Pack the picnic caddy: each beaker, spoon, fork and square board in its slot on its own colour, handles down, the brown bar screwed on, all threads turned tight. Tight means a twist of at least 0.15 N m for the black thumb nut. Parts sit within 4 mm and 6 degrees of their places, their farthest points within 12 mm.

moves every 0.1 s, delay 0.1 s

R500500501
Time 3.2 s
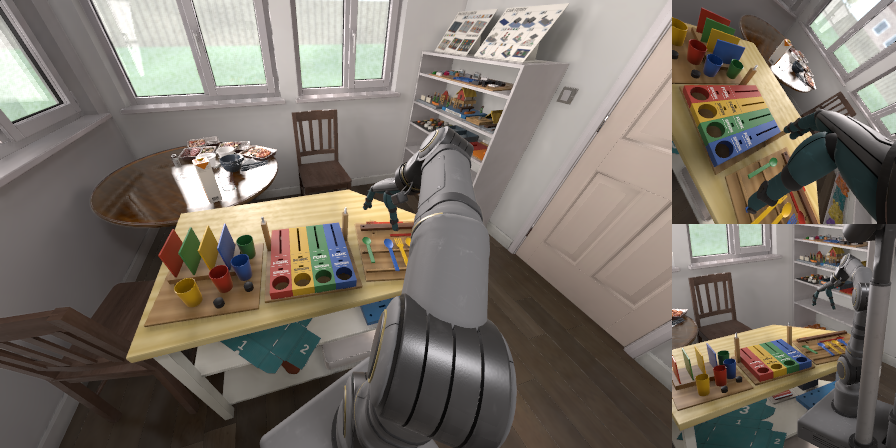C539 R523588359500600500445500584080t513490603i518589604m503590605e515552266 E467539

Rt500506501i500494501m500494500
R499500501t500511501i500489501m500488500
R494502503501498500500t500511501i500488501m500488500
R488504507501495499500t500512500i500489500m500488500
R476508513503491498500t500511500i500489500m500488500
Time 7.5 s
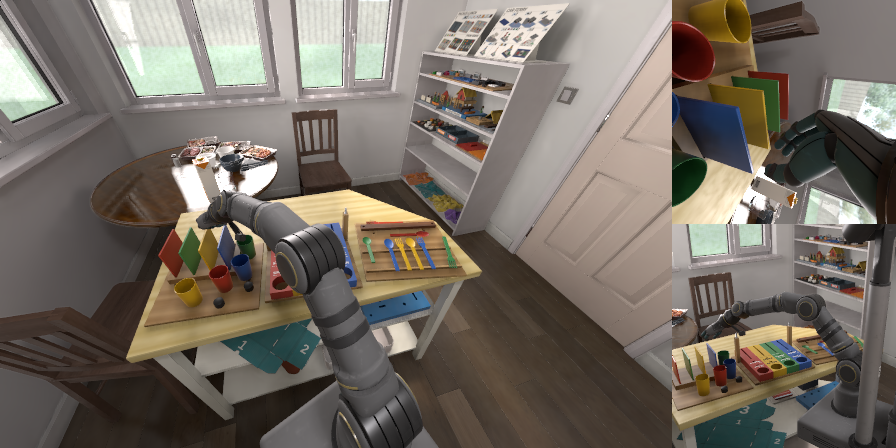C539 R404621392489571570402503481021t513522605i518556606m503557605e487570310 E467539

R497524502
R496530503500502499500
R497530503500501499500
R499527501
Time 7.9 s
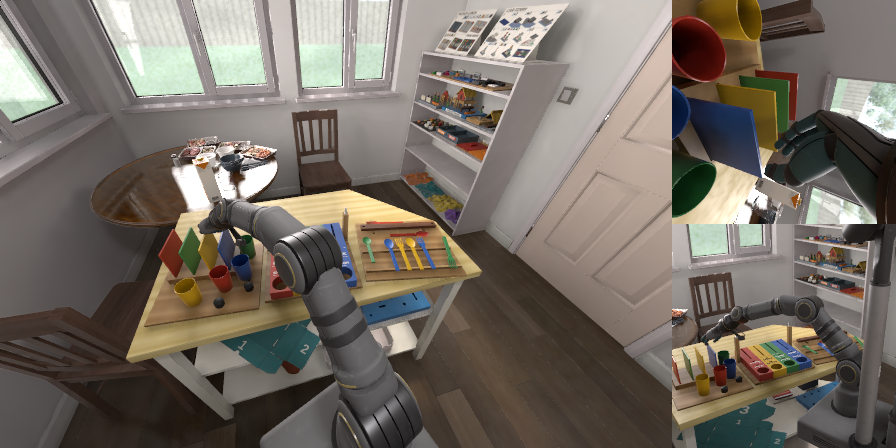C539 R403628393490571570402504482021t513522605i518556606m503557605e486572312 E467539

R500520500
R501513500
hold
hold
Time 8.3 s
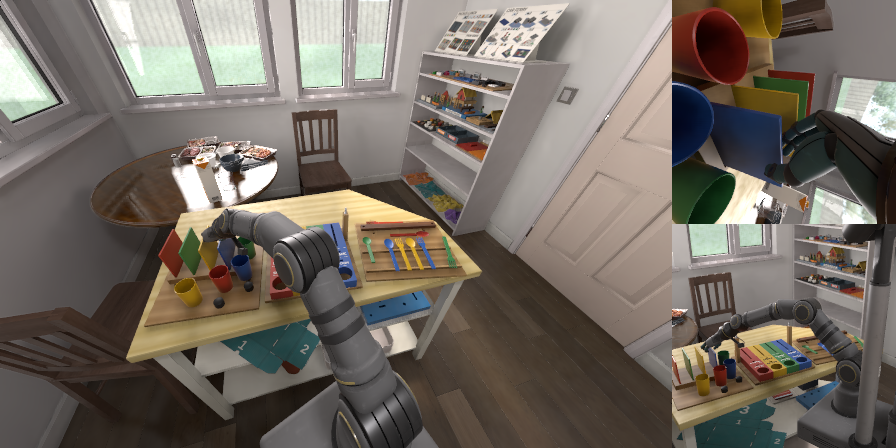C539 R403635393491571570402505482021t513522605i518556606m503557605e485575314 E467539

hold
hold
Rt501511500i500490500m500489500
hold
hold
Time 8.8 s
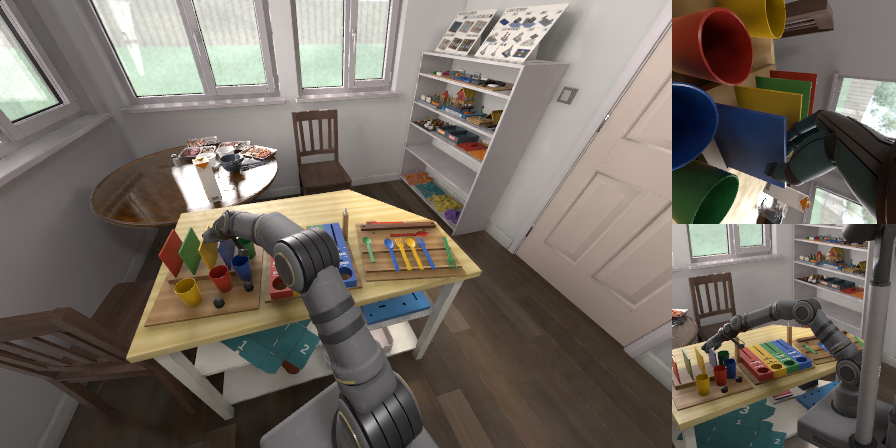C539 R403636393491571570402505482014t513526605i518552606m503552606e485575314 E467539

hold
Ri500498499m500497499
Rt500505499i500496499m500496499
Rt499506498i500495499m500495499
Rt499508497i500494499m500495499
Rt499510496i499494498m500495498
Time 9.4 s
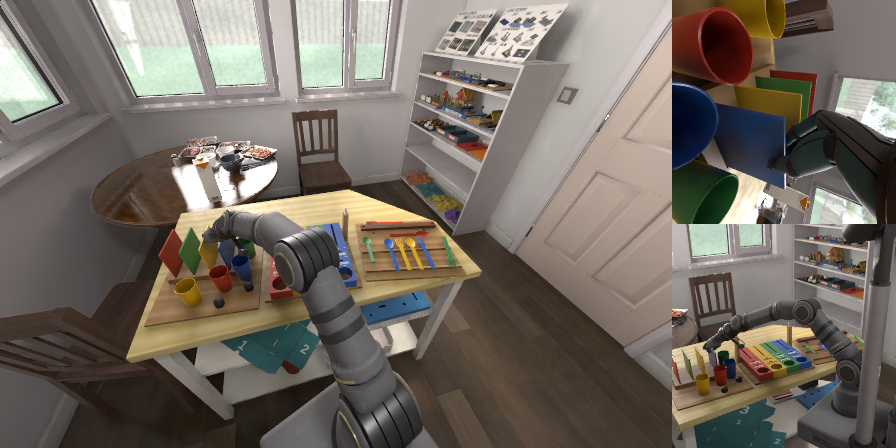C539 R403636393491571570402505482002t513531605i518546606m503546606e485575314 E467539

Rt500511495
hold
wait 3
R500498500
R500493500
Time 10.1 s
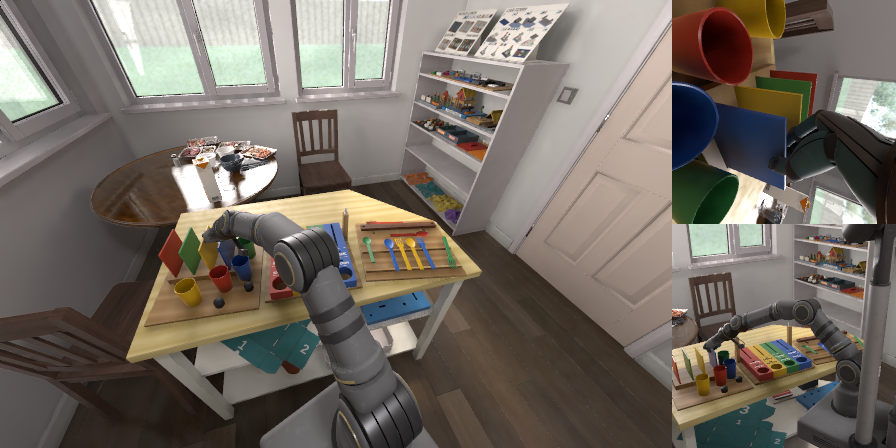C539 R403636393491571570402505482001t513531604i517545605m503545606e485575314 E467539

R500485501
R501474502501500500500
R502464504502500501500
R505455510504500503500
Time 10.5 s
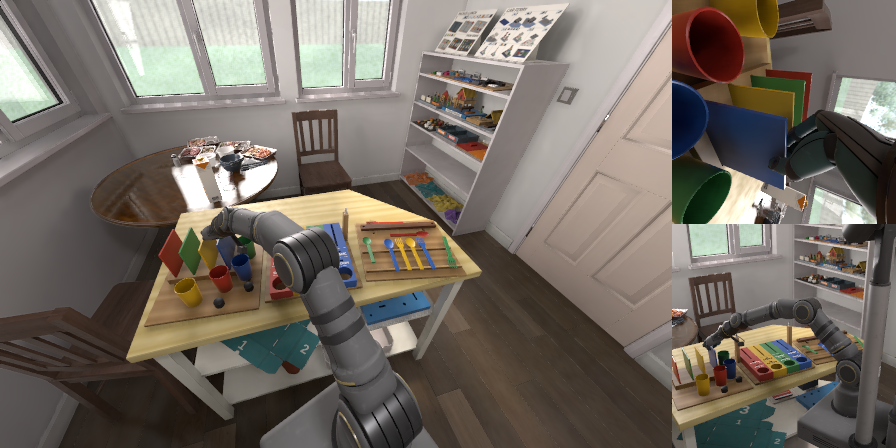C539 R403631393491570571402505482001t513531604i517545605m503545606e485573312 E467539

R511450519506500504500
R519451529509500507500
R526457537513500509500
R534465542515500511500
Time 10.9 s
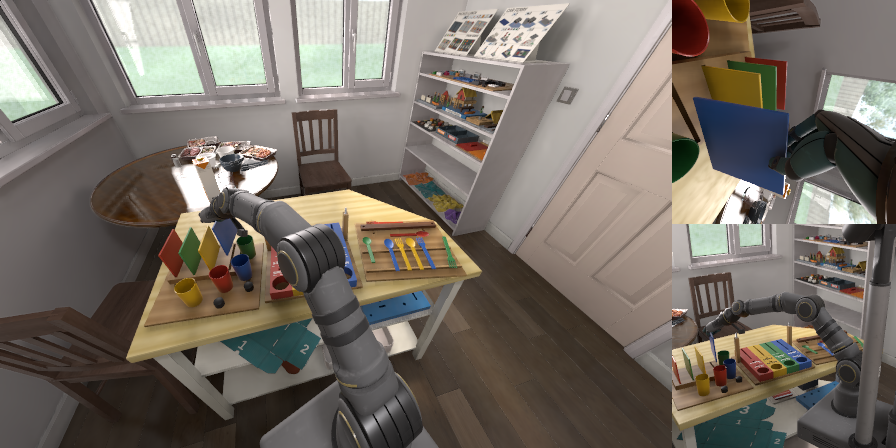C539 R406617398488566575402502482001t513532604i517546606m503545606e488571312 E467539

R540471543516500511500
R545474541515500511500
R549475538513500510500
R553475534511500508500
